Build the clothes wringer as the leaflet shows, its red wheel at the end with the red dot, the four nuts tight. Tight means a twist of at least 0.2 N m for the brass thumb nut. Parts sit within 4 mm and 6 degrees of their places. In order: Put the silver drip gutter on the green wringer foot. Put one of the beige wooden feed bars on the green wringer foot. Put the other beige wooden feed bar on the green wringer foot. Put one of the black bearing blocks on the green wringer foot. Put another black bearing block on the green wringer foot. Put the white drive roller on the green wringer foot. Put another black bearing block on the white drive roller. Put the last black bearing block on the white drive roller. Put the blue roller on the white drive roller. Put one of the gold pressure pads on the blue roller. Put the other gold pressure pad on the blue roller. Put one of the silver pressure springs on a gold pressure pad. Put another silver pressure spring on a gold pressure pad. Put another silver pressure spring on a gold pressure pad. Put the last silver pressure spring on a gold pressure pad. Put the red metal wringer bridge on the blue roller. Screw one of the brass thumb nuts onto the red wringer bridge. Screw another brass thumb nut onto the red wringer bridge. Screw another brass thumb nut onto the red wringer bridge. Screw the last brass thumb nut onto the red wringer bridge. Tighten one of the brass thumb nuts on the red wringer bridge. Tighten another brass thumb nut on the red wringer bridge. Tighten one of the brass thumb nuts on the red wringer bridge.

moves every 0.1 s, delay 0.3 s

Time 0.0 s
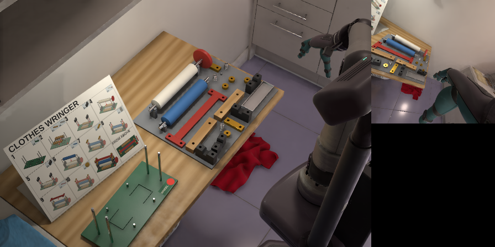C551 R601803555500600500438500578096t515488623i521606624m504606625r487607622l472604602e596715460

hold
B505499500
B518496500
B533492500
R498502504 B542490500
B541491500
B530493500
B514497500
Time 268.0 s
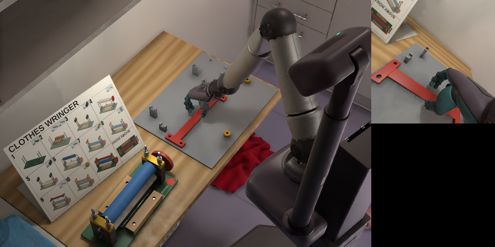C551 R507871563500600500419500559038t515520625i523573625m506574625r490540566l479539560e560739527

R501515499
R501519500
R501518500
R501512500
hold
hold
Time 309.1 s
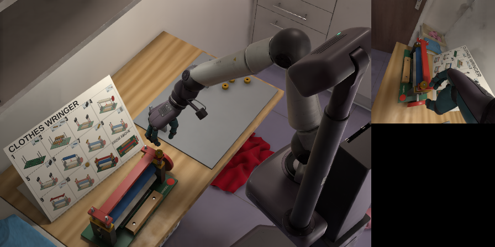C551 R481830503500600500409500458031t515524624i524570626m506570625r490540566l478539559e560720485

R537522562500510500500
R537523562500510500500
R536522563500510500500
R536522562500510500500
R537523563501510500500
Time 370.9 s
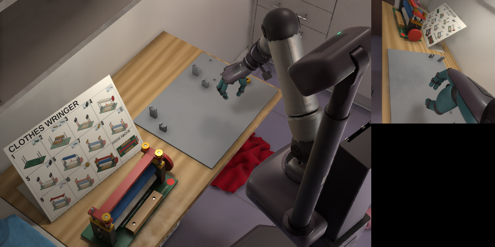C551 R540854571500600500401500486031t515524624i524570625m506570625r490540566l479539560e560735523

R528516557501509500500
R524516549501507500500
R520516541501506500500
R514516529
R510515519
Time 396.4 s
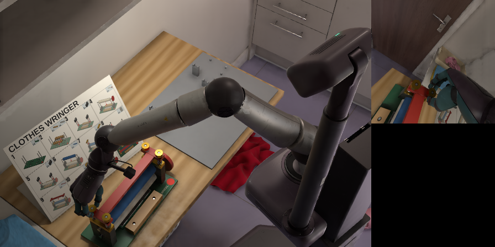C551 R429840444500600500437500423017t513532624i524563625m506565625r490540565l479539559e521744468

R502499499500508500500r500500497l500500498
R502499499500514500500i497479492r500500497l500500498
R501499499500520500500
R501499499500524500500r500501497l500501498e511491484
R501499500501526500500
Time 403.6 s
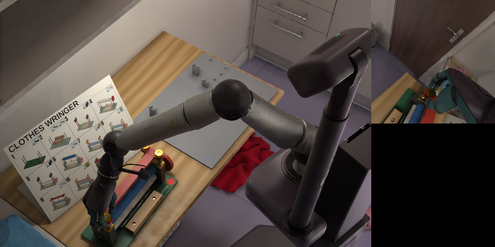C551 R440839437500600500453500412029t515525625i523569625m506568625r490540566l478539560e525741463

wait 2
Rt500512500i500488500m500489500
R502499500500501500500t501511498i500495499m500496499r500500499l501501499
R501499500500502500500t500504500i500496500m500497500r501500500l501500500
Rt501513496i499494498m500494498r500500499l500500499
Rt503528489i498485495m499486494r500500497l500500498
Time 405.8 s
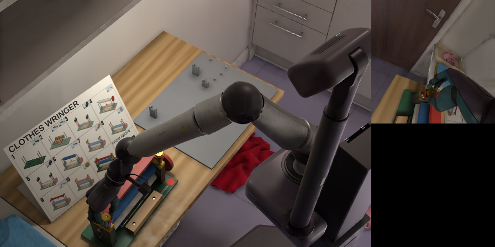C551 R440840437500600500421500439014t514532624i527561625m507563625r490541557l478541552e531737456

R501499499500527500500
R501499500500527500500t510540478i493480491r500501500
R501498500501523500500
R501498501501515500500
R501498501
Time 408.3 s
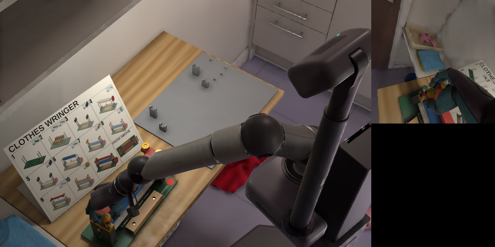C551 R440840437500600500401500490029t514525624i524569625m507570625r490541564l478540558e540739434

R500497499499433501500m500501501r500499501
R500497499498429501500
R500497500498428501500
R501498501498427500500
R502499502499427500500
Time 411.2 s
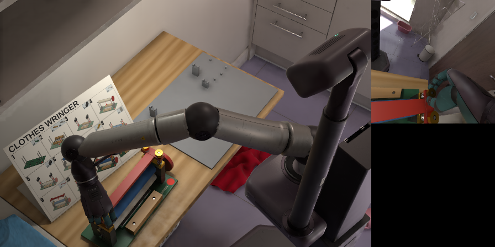C551 R439840437500600500548500412016t514530624i524560625m510563625r490540563l479539557e508765466

R502499499500517500500i496481492m504486493l501501498
R502499499500520500500t508540479i496480491m505486493r500501497l500501498
R502499499500521500500l500500498
R503499500500521500500m501483492l500501498
R503499500500520500500
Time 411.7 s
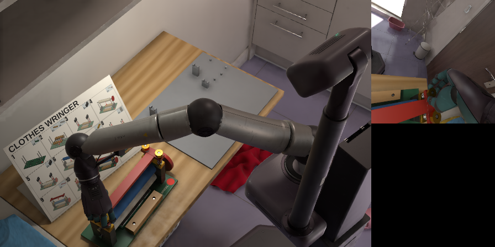C551 R439840437500600500536500407013t512532624i525560625m503559624r490540559l479541553e509762466

R503499499501519500500m499481491r500501499l500501499
R503499499501517500500t512539480
R503499499500516500500
R501499499500515501500t516538481i494484493m503481490r499502499
R502498499500514501500i494483492
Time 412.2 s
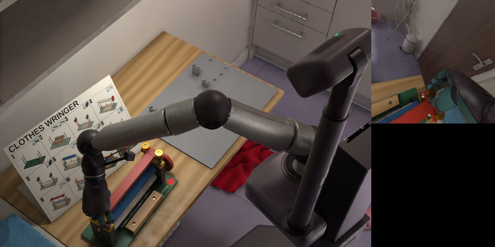C551 R440840437500600500509500400012t508533623i527558624m504561625r490542556l478542551e514754466

R502498499500511501500
R502499499500508500500t518538481i493482492
R503498500500506500500t518537482m495481491
R504499500501505500500t518536482i494482492
R503499500501505500500
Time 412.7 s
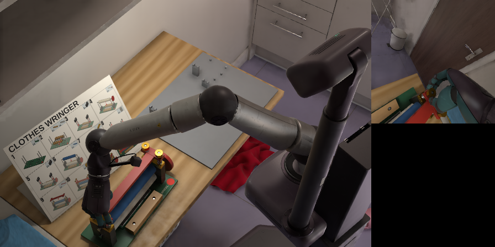C551 R439840437500600499491499400013t507532623i527558624m510562625r490543555l478542551e517749466

R502499500500506500500t520537481
R503499500500509500500t521538481i495480491
R504499499500511500500
R504498499500510500500t520537481i495479490m501485492
R504499499500508500500
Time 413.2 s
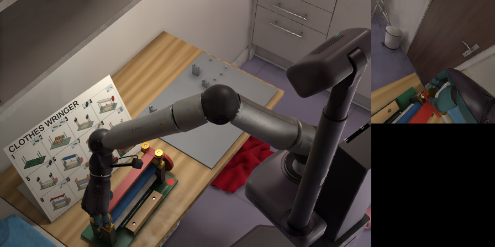C551 R439840437500600500484500401012t508533623i526560625m504559624r490543555l478542551e519748465

R504499499500506500500t521536482i494478490
R503499500500499500500t520534483i489477489m501489495
R504498500t519533483m501491495
hold
Ri491477489
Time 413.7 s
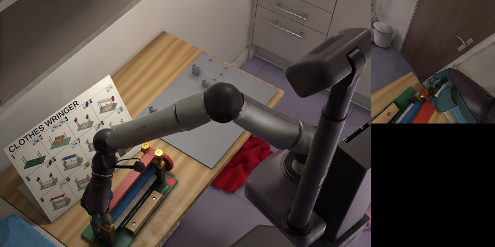C551 R438840437499600500472499404008t511534623i532558624m505557623r490543555l478542551e521745464

hold
Rt519533484i495477490m500491496
R503499499500500500500t505534483i504478492m500488494
Rm500489495
Rt505533483m499491495
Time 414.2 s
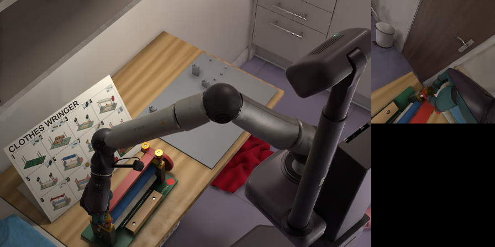C551 R438840438499600500475499403011t514534623i516564625m505556623r490543555l478542551e520746465

Rt508533483i498473490m499494497
R506499498
Rt505521492i498483495m500498500
Rt501503499i498497499m500501500
Rt500498500i499502500m500502500
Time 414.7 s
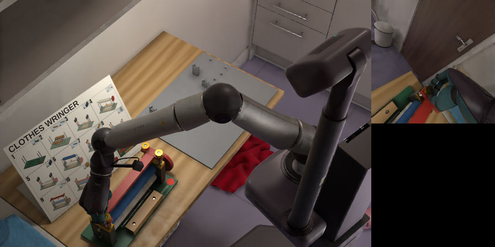C551 R437840438498600500474499403004t512538622i524565626m506548619r490543555l478542551e520746465

Rt501496500i499504499m500505500
Rt502491500i499507499m501512502r500499501l500499501
Rt504489501i500506499m501519505r500499502
Rt503492501i501502499m501523506r500498506l501498505
Rt502496501i501497500m501523506r500499504l501499504
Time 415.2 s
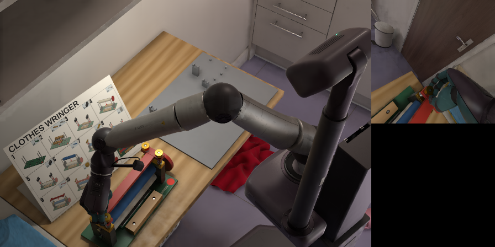C551 R438840438498600500474499403008t511535623i523568626m505549619r490543555l478542551e520746465

Rt501499501i501496500m500510503r500499506l501499506
Rm500498501r500499505
R502499501m500494500l500499503
R506499499500499499500m500495499
R508498498501492498500r500500501l500500501
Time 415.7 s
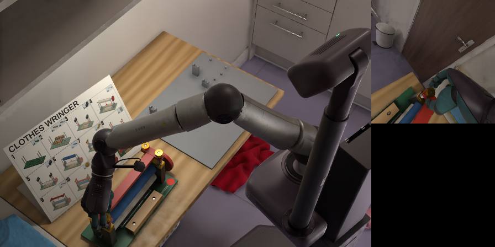C551 R439840437499600500475499403033t515525624i523570625m506575626r490541563l479540557e520746464

R507498498501476498500
R504499499501459499500
R502500500500447500500
R502500501499449500500
R502499501499465499500
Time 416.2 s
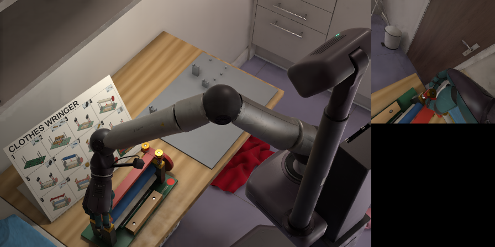C551 R440840437500600500489501401029t515525624i524569625m506569625r490540566l478539560e519747464

hold
R502499501
hold
hold
hold
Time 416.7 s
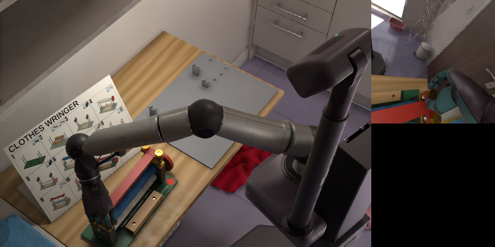C551 R440840437501600500540500408029t515525624i524569625m506569625r490540566l478539560e510761465

hold
R500499500500498501500
R499499500500495501500
hold
hold
hold
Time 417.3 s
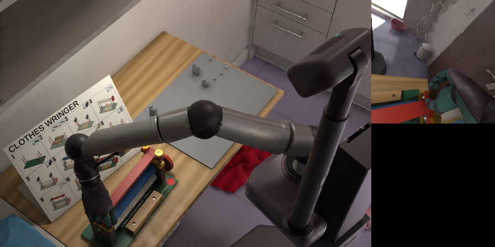C551 R440840437501600500541500409029t515525624i524569625m506569625r490540566l478539560e509762465

hold
Rt500506500i500494500m500495500
R501499500t500512500i500488500m500489500
Rt500506500i500494500m500494500
Rt501511497i499496498m500496498r500500499l501500499
R501500501t503527489i498490495m499489494r500500497l501500497
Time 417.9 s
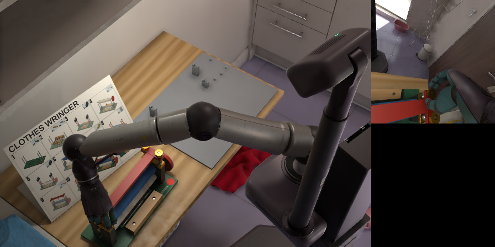C551 R440840437500600500544500410027t515526624i524568625m506568625r490540566l478539560e508764465

Rt505540479i497482492m499482490
Rt505538480m499481490r500500497l501500497
Rt505538480i497480492m499479490r500500497l501500498
R502499499500501500500l501500498
R502499499500505500500i496480492r500500497l500500498
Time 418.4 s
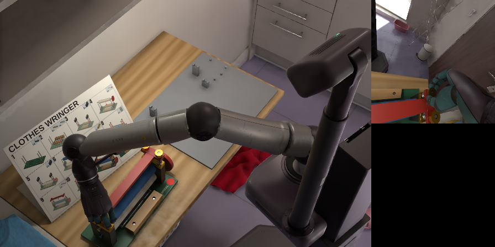C551 R439840437500600500544500410016t515533624i524562625m506565625r490540563l479539557e508764465

R502499500500510500500
R502499500500514500500r500501497l500500498
R502498499500517501500
R502499499500517501500
R502498499500516501500m499479490r500501498l500501499
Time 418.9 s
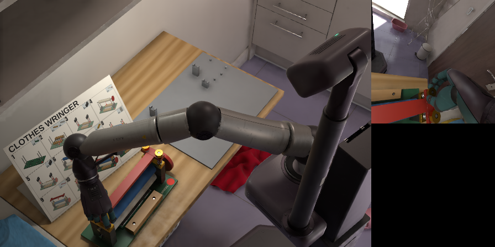C551 R439840437501600500540500409015t515533624i525561625m506564625r490540559l479539554e509763465

R501499499500515500500e508487503
R501499499500514500500
R501499499500512500500t511539480i495483493r499502499l500501499
R501498499500509500500
R500499499500507501500
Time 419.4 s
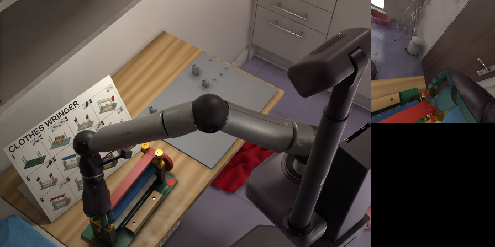C551 R440840437500600500519500402014t511533624i525560624m508564625r490541557l479540552e513756465

R500499499500505501500t514539479m497478489l500501500
R500499499500505501500
R499498499501505501500t516539479m497477489
R499498499501505500500
R499498499500506500500
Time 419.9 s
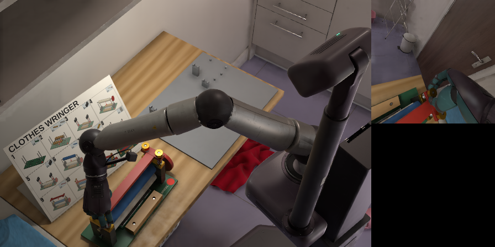C551 R440840437501600500508500400014t509533623i524560624m508565625r490543556l478541551e515753466

R499498499500506500500t515539479i497481492m505482491
R500498499500506501500
R500498499500506501500
R501498499500505501500
R502499499500505501500t514539479i494481491
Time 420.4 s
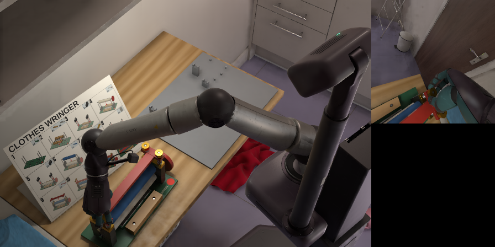C551 R440840437501600500501500400013t511533623i524560625m500561624r489543556l478542551e516752466

R501499499500505500500
R501499499500506500500
R502498499500506500500
R502498499500506500500t515539478i493481491m502481490
R501498499500506500500
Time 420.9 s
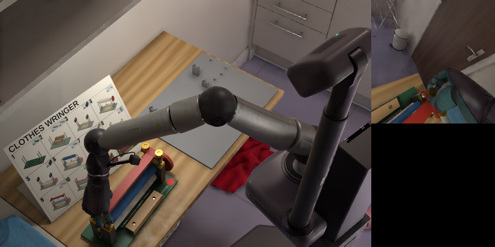C551 R440840437500600500494500400012t512533623i527559624m504562625r489543556l478542551e517750465

R502499499500508500500
R503498499500511500500t515539478i491479490
R503498499500513500500
R503499499500514500500
R503498498500515500500t517539478m495478489
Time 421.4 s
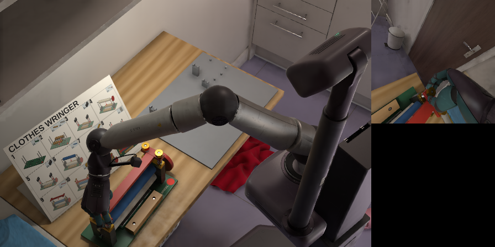C551 R439840437500600500487500401013t512533623i529559624m510564625r489543556l478542551e518748465

R503498498500514500500
R502498498500511500500t520539478m494477488
R502498499
hold
Rt520538479
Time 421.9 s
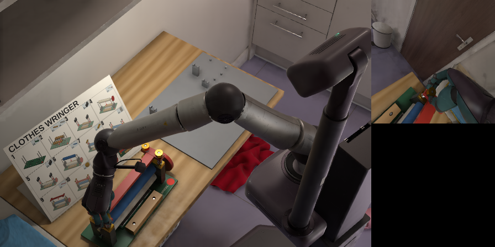C551 R439840437500600500469500405012t510534623i529558624m511565625r489543556l478542551e521745463

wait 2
Rt512520493i493490496m496487495
Rt501500500i500499500m500499500
Rt500498500i501502500m501502500
Rt502497500i502504500m502504500
Rt504492500i501508500m500507500r500499502l500499501
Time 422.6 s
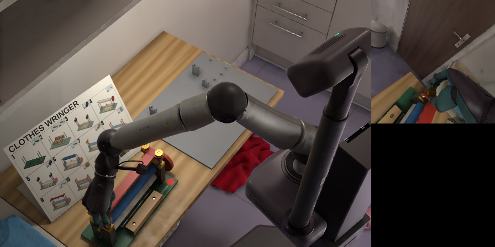C551 R440840437500600500464500407013t509533623i528558624m509565625r489543556l478542551e522744463

Rt506492501i497509501m498506500r501496504l501498505
Rt506495501i495506501m497500500r500499505l501499503
Rt503499501m497497500r500499503l501499505
Rt501501500i497501500r500501504l501499504
Ri498500500
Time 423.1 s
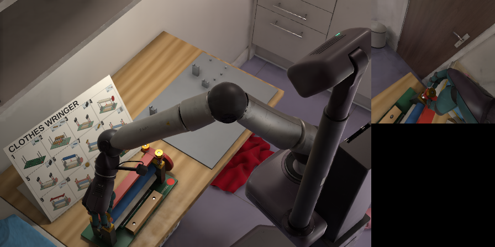C551 R440840437500600500464500407031t513524624i529567625m509572625r490540559l478540554e522744463

R501493500500499500500t500501500r500501503l500500502
R500482501500497500500m499500500r500500502l500500501
R492476505500494500500
R481479512500492500500r500499501
R473490517500491500500r500499501
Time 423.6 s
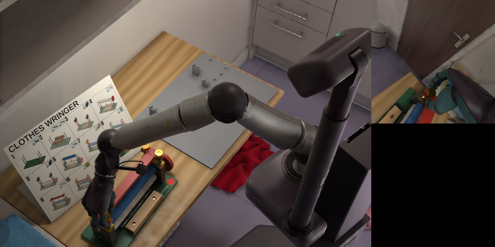C551 R440840437500600500464500407029t515524624i524569625m507569625r490541564l479539559e523744463

R471503518500491500500
R477512515500492500500
R487517509500494500500
R495516504500496501500
R500511500
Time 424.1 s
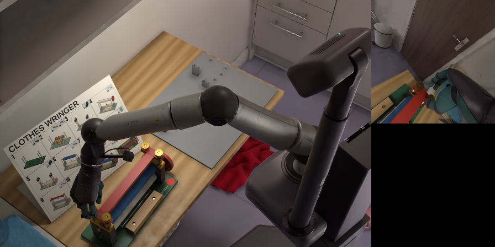C551 R431834442501600500475500403029t515525624i524569625m506569625r490540566l479539559e518749465

R501506500
hold
R501501500
hold
hold
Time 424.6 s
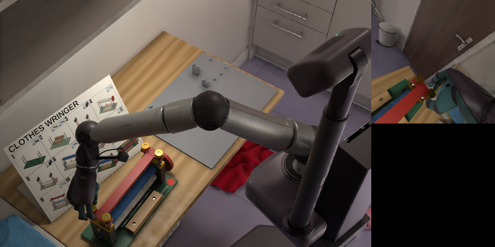C551 R428840444500600500479500402029t515525624i524569625m506569625r490540566l479539559e513756467

R502499500
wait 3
R502499500500499500500t500512500i500489500m500488500
R503499501500498500500t501510498i499496499m500495499
Rt500501500i500497500m500497500
R503499501t501509498i499496499m500495498
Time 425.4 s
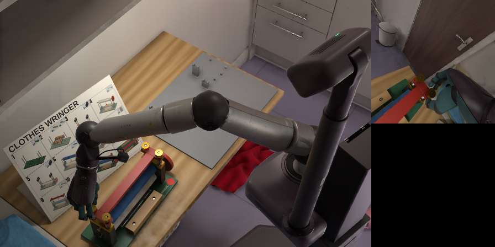C551 R428840444500600500479500402028t515525624i524568625m506569625r490540566l479539559e513756467

Rt503525492i498486497m500486495r500500498l500500498
Rt505539482i497480492m499479490r500500497
Rt505541478i497479491m499478488r500500497l501501497
Rt505538481i497481492m499479489r500500497
R502498500500503500500t503531487i497485495m498482492r500500497l501501498
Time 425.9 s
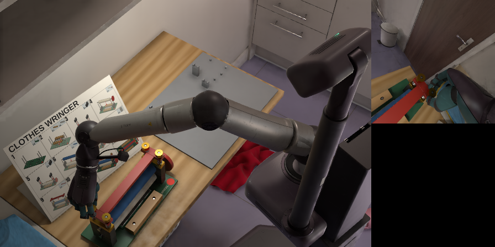C551 R429840444500600500481500402017t515531624i524562625m506564626r490540565l478539559e513756467

R503498500500507500500t503535483i496483493m496480490r500500497l500500498e504495501
R503498500500512500500t504539480i496481492m497478489r500500497l500500498
R502499500500515500500t504533485i496485494m499481491l500500498
R502499500500517500500t505533485i496485494r500501497l500501498
R502498500500516500500t507537482i496483493m499478490l500501498
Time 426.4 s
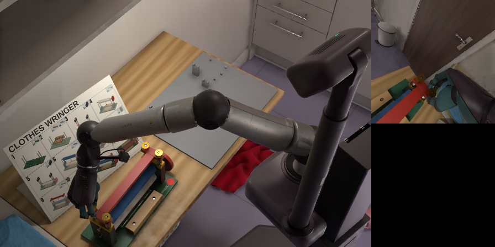C551 R429840444500600500476500403015t514532624i525560625m506564625r490540560l479540554e513755467

R501499500500515500500t508540479i496480491m499476488
R501498500500515500500t509540479r499501499l500501499
R501498499501515500500m502479489
R502498500501515500500t510540479r500502499
R501498500501514501500
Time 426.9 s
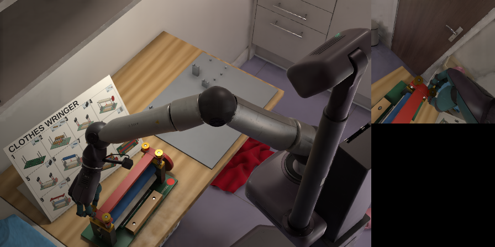C551 R429840444500600500456500410014t512532624i525560625m505562625r490541557l478541552e517750466

R500498500500515501500
R500498500500515501500
R500498500500515501500t515539479i496480491
R500498500500515500500
R500498501500515500500
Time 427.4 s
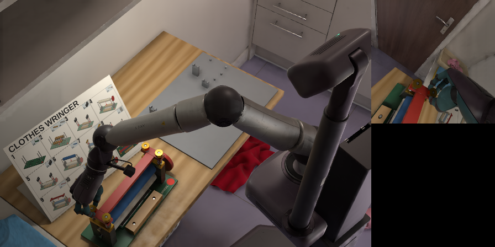C551 R429840444501600500440500420012t508533623i524560625m499560625r490543556l478542551e520747463

R500498501501516500500
R500498501501516501500
R500498501501516501500t516539480
R500498501500516501500
R499498502500513500500t518538481e505496492
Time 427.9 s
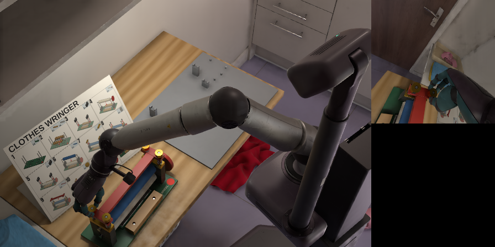C551 R429840443501600500425500434012t508533623i523559625m499561625r490543556l478542551e523744459

hold
hold
Rt520537481i497482492
hold
R500498502501502501500
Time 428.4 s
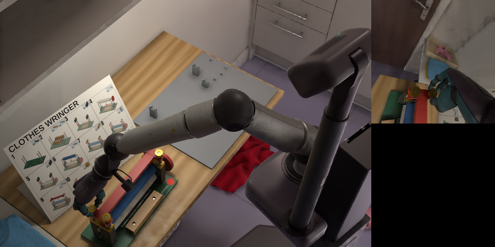C551 R429840443501600500416500446012t506533623i523558624m499561625r490543556l478542551e526742456

Rt520536482i495481491
hold
hold
R501499501500500500500t519539480i500481492m506478488
hold
hold
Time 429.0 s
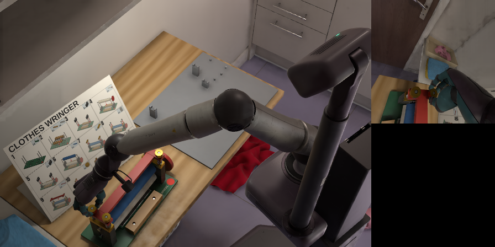C551 R429840443500600500415500447013t508532623i520560625m499561625r490543556l478542551e526742455

Ri497479491m502479489
hold
Ri494478489
Ri492479489m503479488
R502499500500500500500
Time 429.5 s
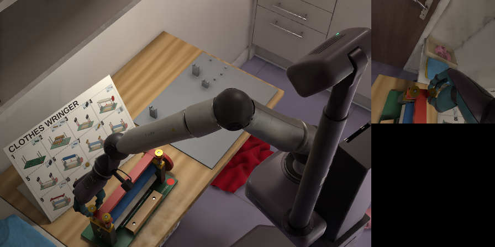C551 R429840444500600500416500446013t512532624i526559625m503562625r490543556l478542551e526742456

hold
Rt517539480i496479490m499478489
hold
Ri498481492
Rt519541479i502484494
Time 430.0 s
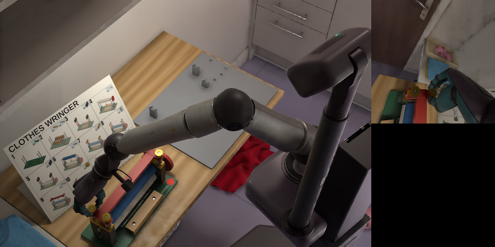C551 R429840443500600500416500446014t511532624i523559625m506563626r490543556l478542551e526742456

Rt496520488i502485494m497480490
Rt491509495
Rt494508495i499487495
Rt493500500i499493498m497487494r500499502l501499501
Rt491481506i500507502m498499498r500498506l501498505
